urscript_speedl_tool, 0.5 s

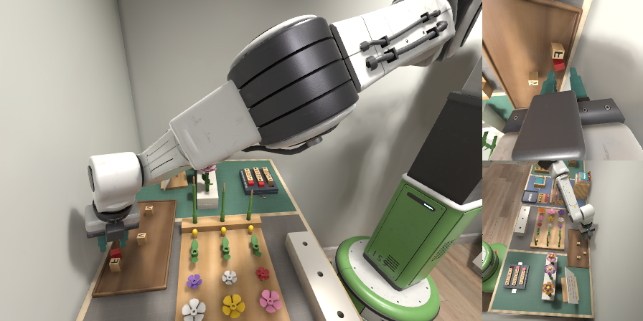R -267 451 360, -26 96 13, -84 -16 -51, 29. Base. Camera 508, 4 49 87, 100 -8 0

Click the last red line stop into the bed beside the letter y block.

speedl(in_tool([0.009, -0.006, 0.037, 0.03, 0.00, -0.01]), a=5)
rq_move(175)
set_base([0.000, 0.000, 0.000])
